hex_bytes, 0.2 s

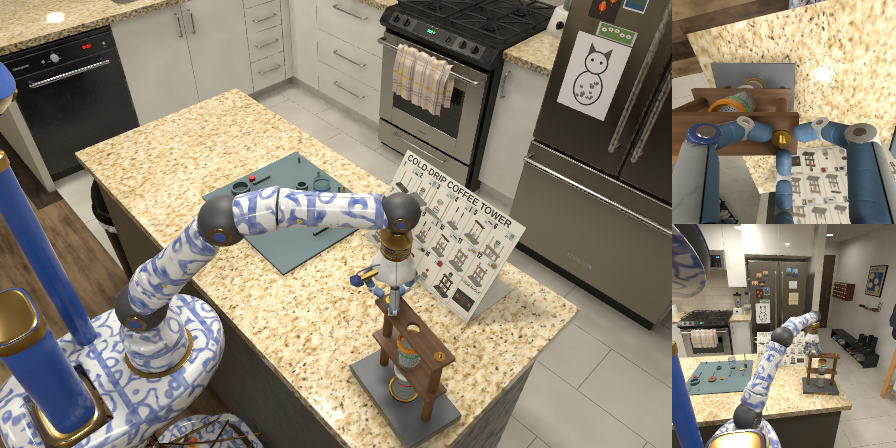R 111 896 725, -1 100 1, -2 -1 100, 27, tips 0 -23 132, 18 10 133, -19 11 133. Base. Camera 1163, 0 68 73, 100 0 0

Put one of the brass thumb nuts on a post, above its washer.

8008007DB800800800CC580080080080D80B800800800800800800800
